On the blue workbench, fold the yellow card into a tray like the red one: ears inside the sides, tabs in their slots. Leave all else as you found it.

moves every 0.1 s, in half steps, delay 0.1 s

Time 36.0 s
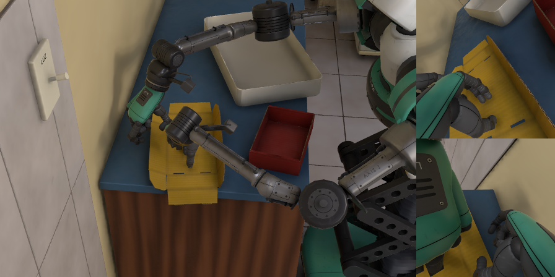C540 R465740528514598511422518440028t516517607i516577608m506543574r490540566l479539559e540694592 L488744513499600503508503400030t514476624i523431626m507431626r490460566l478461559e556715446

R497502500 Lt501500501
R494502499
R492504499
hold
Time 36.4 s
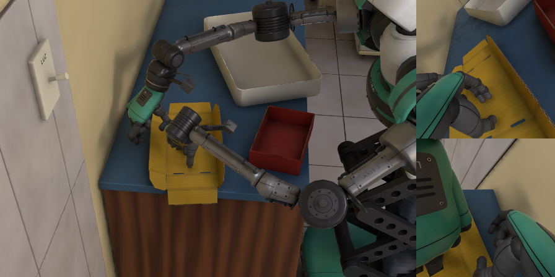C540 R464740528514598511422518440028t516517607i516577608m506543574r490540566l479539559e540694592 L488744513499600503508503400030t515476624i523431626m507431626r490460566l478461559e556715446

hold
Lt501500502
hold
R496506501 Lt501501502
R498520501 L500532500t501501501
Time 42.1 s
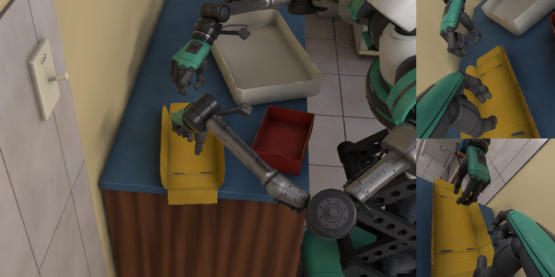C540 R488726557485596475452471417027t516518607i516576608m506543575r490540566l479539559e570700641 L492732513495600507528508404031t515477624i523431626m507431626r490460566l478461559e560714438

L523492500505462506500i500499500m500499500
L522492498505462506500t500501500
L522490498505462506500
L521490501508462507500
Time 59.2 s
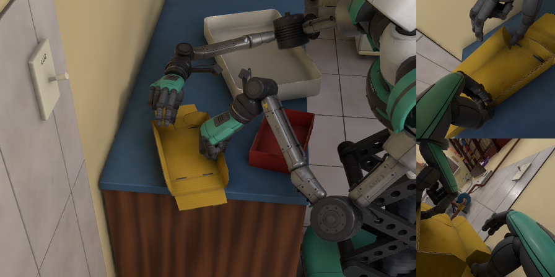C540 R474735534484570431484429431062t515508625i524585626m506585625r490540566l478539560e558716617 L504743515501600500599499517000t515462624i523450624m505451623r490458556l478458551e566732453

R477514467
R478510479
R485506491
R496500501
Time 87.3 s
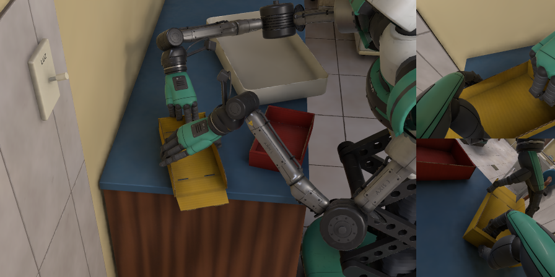C540 R487743546508600498524497403001t516540622i523557624m506556623r490543555l478542551e547703609 L489737513493594533598499522096t516521618i520388620m503388623r488384616l469376584e571735452

R496530498511500479500
hold
Rt502516493m499497499 Lt503486505
hold
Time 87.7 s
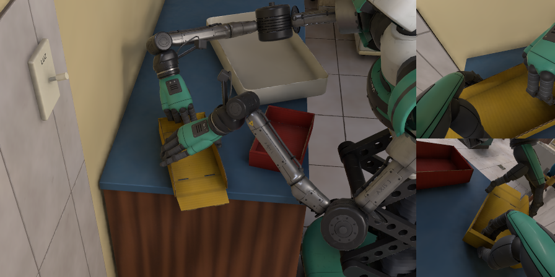C540 R488743546519598505525500403002t516538623i523555623m506555622r490543553l478542551e543700601 L489737513493594534597499522096t516520618i520387620m503388622r488384616l469376584e571735452

R500528503
Rt501516494
Lt502486504
hold
R500534503t501515495i500499500m500498499
R500538503t501514495
hold
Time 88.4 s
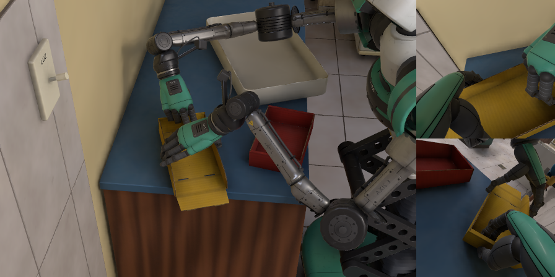C540 R487743546518598505525500403003t516538623i523555623m506555622r490543553l478542551e543700601 L489737513493594534597499522096t516520618i520387620m503388622r488384616l469376584e570735452

R500538503
hold
Rt501514495m500499500
hold
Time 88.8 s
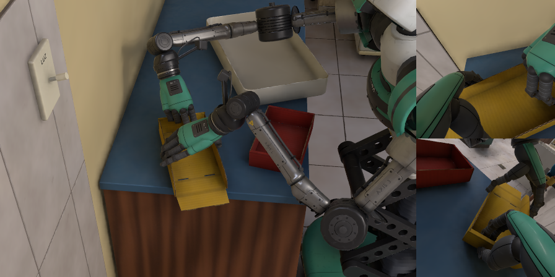C540 R487743546517598505525501403003t516537623i523555623m506554622r490543553l478542551e543700601 L489737513493594534597499522096t516520618i520387619m503387622r488384616l469376584e570735452

hold
R498532504t501513496i500501500
R498524504t500511496 Lt501487504i500507503m501511502
R500518503501502494500t500510497m501500500
R500512503498502501500t500507498m501500500r500500502
R500504503496502511500t500502499m500499500r500500501
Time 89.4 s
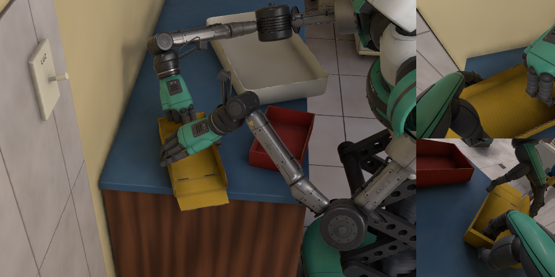C540 R487743546516599505525501403003t516538623i523556623m506555623r490543553l478542551e543700602 L489737513493594534597499523096t515520618i521387620m504388622r488384616l469376584e570735452

R501498502492502519500t500499500m499500500r500500499e519506546
R501490502491502527500t499498500i500501500r500500499
R503484500491502530500
R503488500493500521500
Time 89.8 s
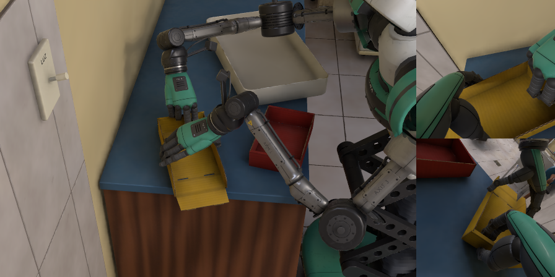C540 R487742546500600501524501403007t516535623i523557623m506556623r490543554l478542551e547702611 L489737513493594534597499523096t516520618i521387620m504388622r488384616l469376584e570735452

Rt500501500i500498500
hold
R500500500500500500500i500498500
R500500500t500502500
Rt500500499i500501500m500502500
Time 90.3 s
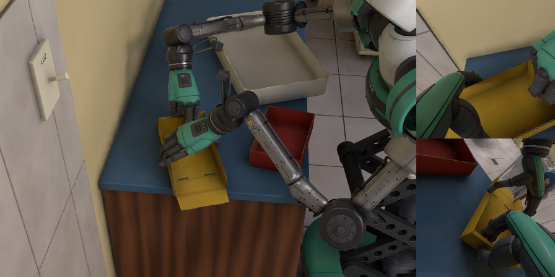C540 R487741546493600499524500403006t516535624i523556623m506556623r490543554l478542551e549703615 L489737513493594534597499523096t516520618i521387620m504388622r488384616l469376584e570735452

Rt501499500i500502500m500503500
Rt501498499 Lt499486505
hold
Rt499498500i500502500m500502500r500499502l500499501
Rt499497501i500504501m500503501r500498506l501498503
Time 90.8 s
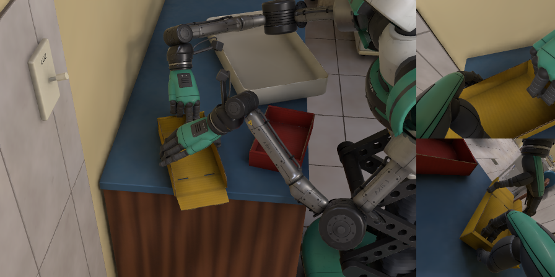C540 R487741546493600499524500403010t517534623i523558624m506559623r490543554l478542551e549702615 L489737513493594534597499523096t516521618i521387620m504388622r488384616l469376584e570735452

Rt499495501i501507501m501506501r500498505l501498505
Rt499495501i501507502m501506502r500499507l501499503
R500500497m500505501
Rm500503501l500500502
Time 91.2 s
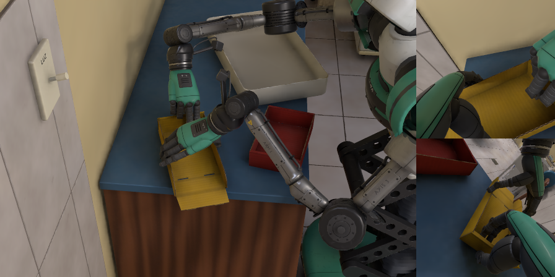C540 R487741546493600499524500403021t515529624i524565625m506564624r490541560l478539555e549702615 L489737513493594534597499523096t516521618i521387620m504388622r488384616l469376584e570735452

Rt500499500i500501500r500500502
Rt500499500r500500502
Rr500500502l501500502
R498494501t500501500i500499500r500500502l501500503
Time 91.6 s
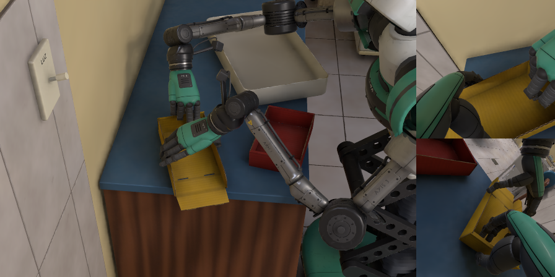C540 R487741546493600499524500403025t515527624i524567626m506567625r490540564l478539557e549702615 L489737513493594534597499523096t516521618i521387620m504388622r488384616l469376584e570735452

R494468502501500494500t500505499i500497499m500498499r500500501l501500502
R491442502501500489500t500502500i500497500m500498500r500500501
R490448503501500489500t500501500i500499500m500499500
R489470506502500493500t500505499i499498499m500498499r500500498l500500499
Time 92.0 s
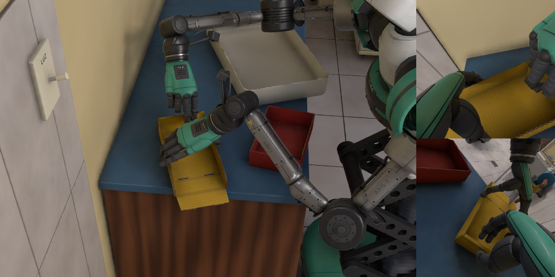C540 R486733546498600499524499403021t515530624i524564625m506566625r490540566l479539559e547700613 L489737513493594534597499523096t516521618i521387620m504388622r488384616l469376584e570735452

R487486510t500503500i500497500m500496500r500499500l500499500
R487496510i500499500m500499500r500499500l500499500
R492512506t500498501m500500501r500500501l500500501
R497524502t500499500m500499500
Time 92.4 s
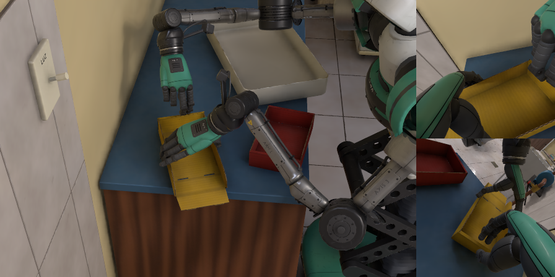C540 R484731548500600500524500403016t515532624i524562625m506563625r490540566l479538559e545697610 L489737513493594534597499523096t516521618i521387620m504388622r488384616l469376584e570735452

R500526500t501505498i500497499m500497499r500501499l500501499
R500524500t500501500i500501500m500499500r500501500l501500500
R500524500t500504500i500499500m500499500r500500499l500500499
R500524503t500504500i500498500m500498500r500500498l500500498
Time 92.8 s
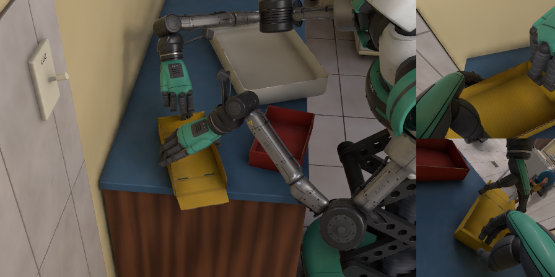C540 R484735548500600500524500403014t515534623i524563625m506563625r490541566l479539559e546699610 L489737513493594534597499523096t516520618i521387620m504388622r488384616l469376584e570735452

R500514503t500506498i499496499r500500497l500500497
Rt500506498i499495499m500495498r500500497
Rt499495501i500499500m500499500r500500502l500500502
Rr500500502l500500502
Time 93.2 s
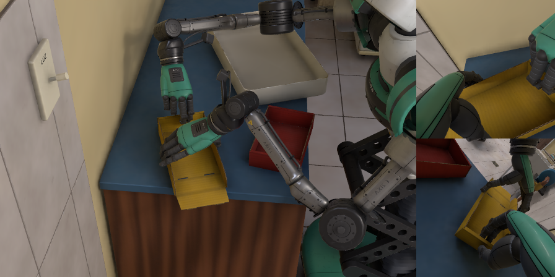C540 R484738548500600500524500403007t515540622i523562625m506562625r490540563l479539557e546700610 L489737513493594534597499523096t517521618i521387620m504388622r488384616l469376584e570735452

Rt500493502i500499501
Rr500500502l501500501 Lt497486505i500507503
R498498501m500498500
R497484500i500497499
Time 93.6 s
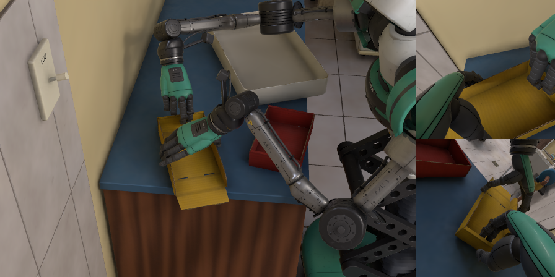C540 R484738548500600500524500403015t515533624i524563626m506563625r490540566l479539559e546700610 L489737513493594534597499523096t516521618i521387620m504388622r488384616l469376584e570735452

R496468501500502500500
R497462505
R496472511
R496496508
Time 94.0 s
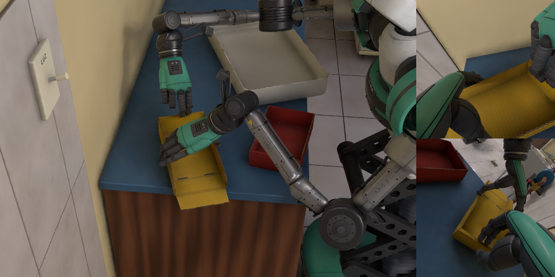C540 R483732549500600500523500403014t515532624i524560625m506561625r490540566l479539559e546698610 L489737513493594534597499523096t516521618i522387620m504388622r488384616l469376584e570735453

R497518502i500501500m500501500
R500526500
R500526500e502502503
R498532501i500503501
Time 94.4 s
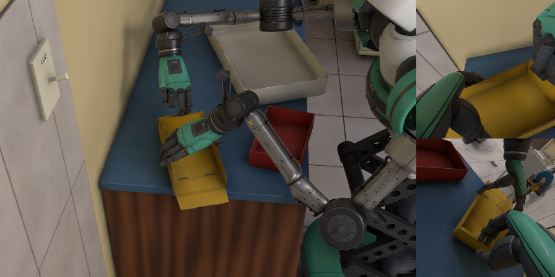C540 R483733549500600499523499403012t515532624i523558624m506560624r490540566l479539559e546698610 L489737513493594534597499523096t516521618i522387620m505388622r488384616l469376584e570735453

R498538504i500505502
R498538504m500503502
R497538505i501507503m500505502
Ri501508503 Lt499487504
Ri501509504m501506503
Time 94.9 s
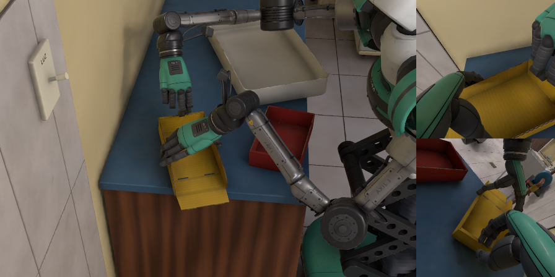C540 R483733548500600498523498403010t515532624i523556623m506558624r490540566l479539559e546697610 L489737513493594534597499523096t516520618i522386620m505387622r488384616l469376584e570735453

Ri501510504m501507503
Ri502511504
R497534505t500498500i502515504m500509503
R497508505i502516504m500510504
R498484504504502499500t500498500i502517504m500510504 Lt499490503i499506502m499508502
R503480495503516500500i502515503m500508503 L497500500t500496502i500502501m500503501
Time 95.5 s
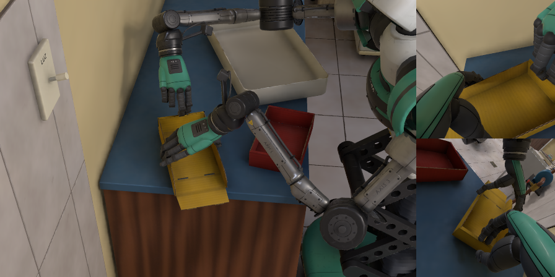C540 R483732549500600499523499403019t515531624i524565626m506565626r490540566l479539559e546697610 L489737513493594534597499523096t516520618i522387620m505388622r488384616l469376584e570735452

R511486489503530500500i500499499m500501499 L499496498t500499500i500499499m500499499r500499500
R517496489502538499500i499492498m500496498 L502480499t498500500i500498499m500498499r500498499
R515500490500540500500t500499500i499492498m500495498 L502462499500500500500t500499501i500499500m500499500r500500499
R513498490500540500500 L505450496501506504500t500499500i500499500m500499500r500499499
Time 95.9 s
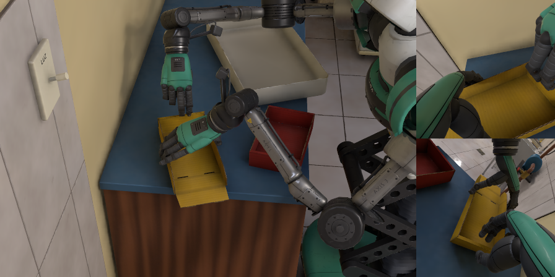C540 R485730547501600500501500400023t515530624i524567626m506567626r490540566l479539559e548698615 L489735513494594534597498523096t515522617i522385619m504386622r488383615l469376584e570734453

R514500489500538500500 L511452494500512510500t500502498i500497497m500497497r500496497
R517500489500538500500 L519464488499520518500t500507495i500494495m500492493r500494496
R517500489500538500500t500499500e518496529 L523478484500526523500m500493494r500496498l500499499
R514500489500538500500 L528486483501530524500t500504498m500496497r500499500
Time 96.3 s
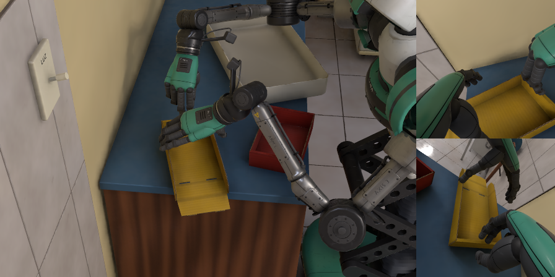C540 R488730545501600501473501404021t515529624i524565626m506565626r490540566l479539559e552699622 L491726511488593534599508512096t516526615i522381616m504380617r488379612l469376584e569733450

R514500489500540500500m500501500 L528488483501530527500t499500500i499499499
R514502489500540500500 L528490483501530527500
R515502490500538500500t500499500i500501500 L525488483501530524500l500501501
R515500490500538500500 L525488483501528524500l501502502
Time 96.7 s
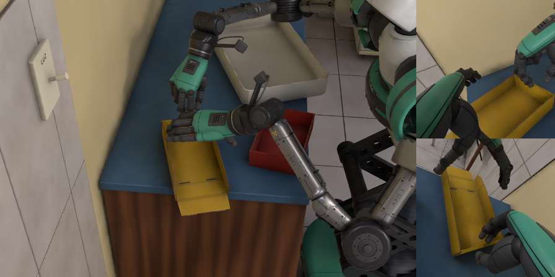C540 R491730543501600501447501415022t515528624i524565626m506566626r490540566l479539559e555699626 L497723508479590538596527490096t515528614i521379614m504378615r488378612l469375583e579735440

R514500489500540500500 L526490482500528526500i500501501m500501501l501502502
R514500489500540500500 L526492482501530527500t500498501i500502501l502506507
R514500489500538500500t500499500i500501500m500501500 L526492482503530526500t500499500i500502501m500502501r500501501l500499500
R514500489500538500500 L525494483501528524500t500499501i500502501l501503504
